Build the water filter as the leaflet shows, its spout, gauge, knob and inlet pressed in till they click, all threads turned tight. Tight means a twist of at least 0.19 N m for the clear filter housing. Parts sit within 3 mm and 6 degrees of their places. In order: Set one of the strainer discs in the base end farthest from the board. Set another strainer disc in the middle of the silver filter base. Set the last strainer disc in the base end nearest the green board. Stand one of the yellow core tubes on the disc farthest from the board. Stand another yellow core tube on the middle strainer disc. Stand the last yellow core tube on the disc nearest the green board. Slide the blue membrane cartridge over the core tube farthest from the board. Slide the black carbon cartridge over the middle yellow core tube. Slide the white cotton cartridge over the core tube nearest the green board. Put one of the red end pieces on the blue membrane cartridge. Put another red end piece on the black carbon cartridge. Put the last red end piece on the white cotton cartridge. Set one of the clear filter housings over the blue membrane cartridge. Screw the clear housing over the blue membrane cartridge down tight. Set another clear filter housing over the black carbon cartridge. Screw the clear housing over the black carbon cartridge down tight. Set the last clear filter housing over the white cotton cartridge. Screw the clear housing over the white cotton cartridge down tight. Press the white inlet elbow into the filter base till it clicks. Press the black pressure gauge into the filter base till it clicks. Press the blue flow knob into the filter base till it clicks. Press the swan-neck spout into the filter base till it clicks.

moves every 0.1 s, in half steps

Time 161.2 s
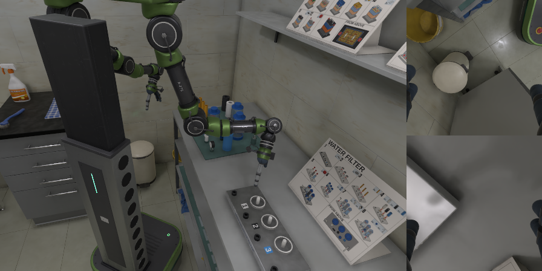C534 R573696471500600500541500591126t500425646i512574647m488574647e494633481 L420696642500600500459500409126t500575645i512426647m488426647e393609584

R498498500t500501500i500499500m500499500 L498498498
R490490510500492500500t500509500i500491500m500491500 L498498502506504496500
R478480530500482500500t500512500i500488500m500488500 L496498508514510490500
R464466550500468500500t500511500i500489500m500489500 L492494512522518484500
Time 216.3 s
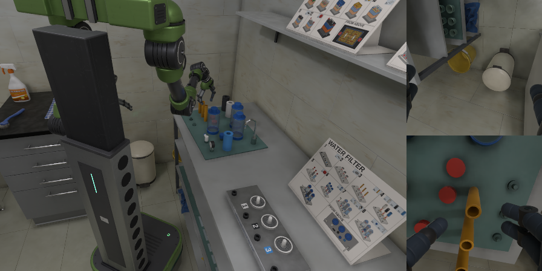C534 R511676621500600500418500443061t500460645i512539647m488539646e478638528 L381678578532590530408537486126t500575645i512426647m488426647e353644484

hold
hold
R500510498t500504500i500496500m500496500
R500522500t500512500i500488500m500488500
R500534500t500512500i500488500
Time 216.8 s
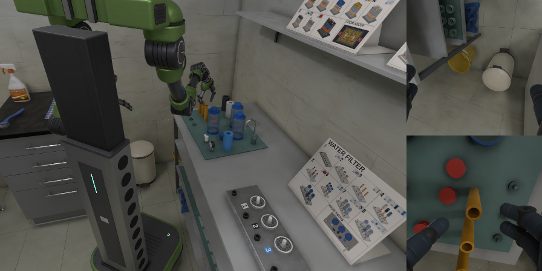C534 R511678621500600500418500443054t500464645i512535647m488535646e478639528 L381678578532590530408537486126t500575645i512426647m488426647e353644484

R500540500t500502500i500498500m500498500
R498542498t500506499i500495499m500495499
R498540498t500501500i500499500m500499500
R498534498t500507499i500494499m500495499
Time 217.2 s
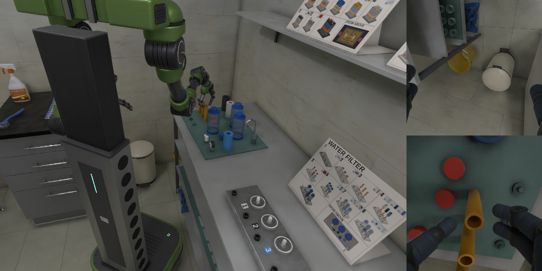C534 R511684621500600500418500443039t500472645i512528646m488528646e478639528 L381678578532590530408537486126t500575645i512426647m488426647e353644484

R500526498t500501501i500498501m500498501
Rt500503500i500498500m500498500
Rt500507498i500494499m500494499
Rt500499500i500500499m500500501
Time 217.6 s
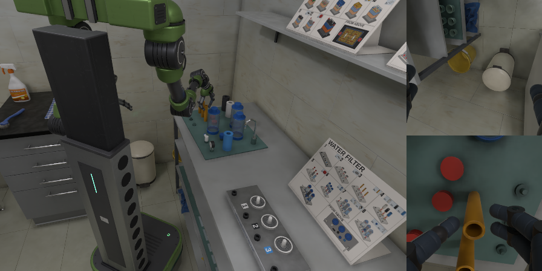C534 R511688621500600500418500443032t500476645i512525646m488525646e478639527 L381678578532590530408537486126t500575645i512426647m488426647e353644484

Ri500501501m500501501
Ri500503501
Rm500501500
Rt500503501i500496500m500495500
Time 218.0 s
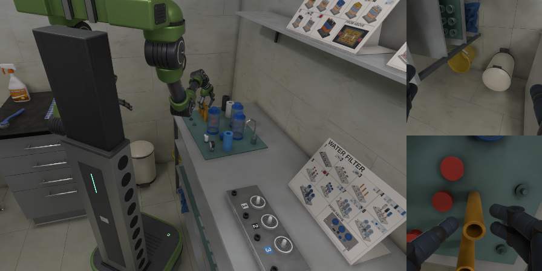C534 R511688621500600500418500443035t500473645i512526647m488526647e478639527 L381678578532590530408537486126t500575645i512426647m488426647e353644484

Rt500511501i500488500m500487500
Rt500512500i500488500
Rt500503499i500498499m500498499
Rt500507497i500495498m500495498
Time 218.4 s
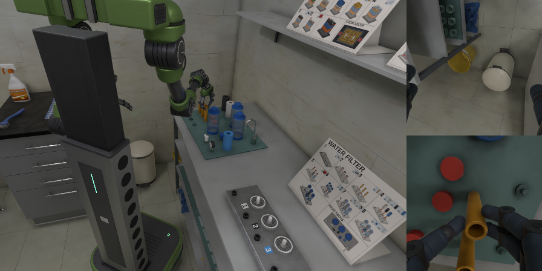C534 R511688621500600500418500443017t500482646i512516647m488516647e478639527 L381678578532590530408537486126t500575645i512426647m488426647e353644484

Rt500511496i500492497m500491497
Rt500513495i500489497m500489497
hold
R500494498m500490496
R500462498
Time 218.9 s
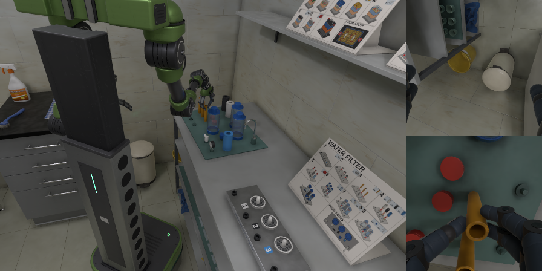C534 R511688621500600500418500443013t500485644i512515646m488515646e478639527 L381678578532590530408537486126t500575645i512426647m488426647e353644484

R500424496
R506380486500504500500
R510350474500506500500
R516332460500510500500
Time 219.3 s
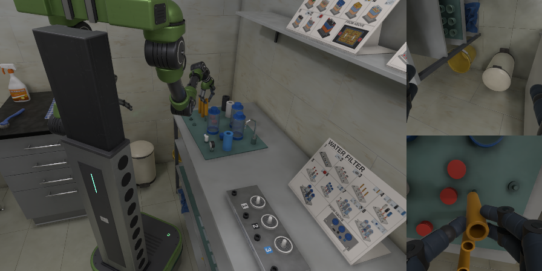C534 R512673620500600500417500444013t500485644i512515646m488515646e478638528 L381678578532590530408537486126t500575645i512426647m488426647e353644484

R520326450498512500500
R528332436498516500500
R536346420498520502500
R550388390498528502500
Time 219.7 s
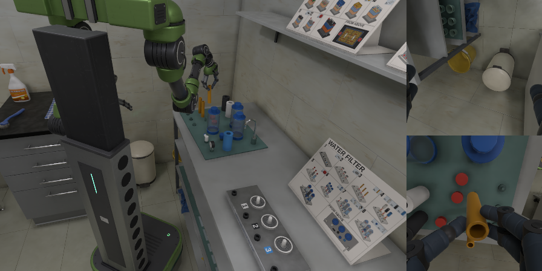C534 R516647611500600501413501451013t500485644i512515646m488515646e481636531 L381678578532590530408537486126t500575645i512426647m488426647e353644484

R562430362498536502500
R570466340498542500500
R575486330498546500500
R577498326498546500500
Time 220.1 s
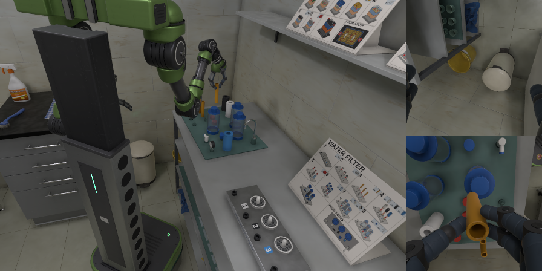C534 R526638589500600501405500470013t500485644i512515646m488515646e485640524 L381678578532590530408538486126t500575645i512426647m488426647e353644484

R575506326498546500500
R573512326498546500500
R571518326498546500500
R569522324498546500500
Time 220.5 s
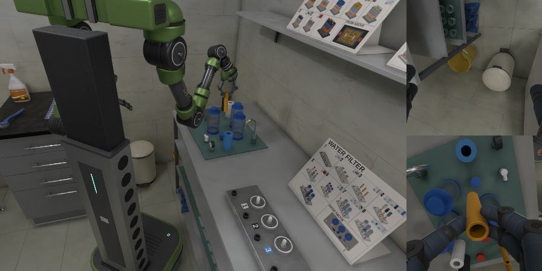C534 R538639563500600501400500494013t500485644i512515646m488515646e488645511 L381678577532590530408537486126t500575645i512426647m488426647e353644484

R567524324498546500500
R565524322498546500500
R561524322496548500500
R559524320496548500500
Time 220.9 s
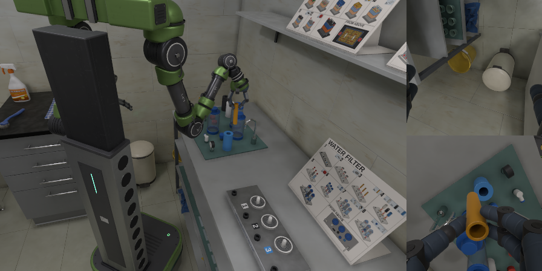C534 R549643535499600501402499518013t500485644i512515646m488515646e488649498 L381678577532590530408537486126t500575645i512426647m488426647e353644484

R557526320498546500500
R555524320498546498500
R553524318498546498500
R549524318498546498500
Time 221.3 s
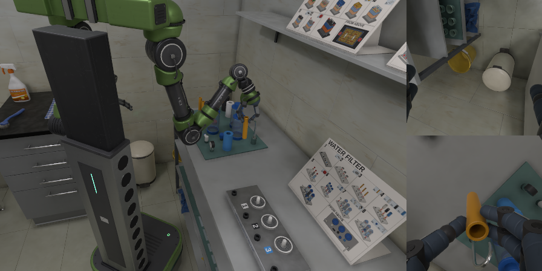C534 R558647508499600501409499542013t500485644i512515646m488515646e487651488 L381678577532590530408537486126t500575645i512426647m488426647e353644484

R545524316498546500500
R543526316498546500500
R541526316498546500500
R539526316496546500500
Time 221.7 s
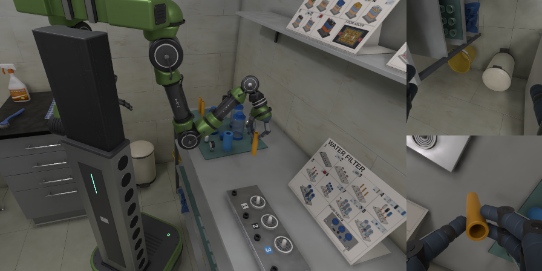C534 R565650480499600501422499563013t500485644i512515646m488515646e488651481 L381678577532590530408537486126t500575645i512426647m488426647e353644484

R535524316496546500500
R533524314496546500500t500510496i500490496
R531524314498546498500
R529524312498546498500
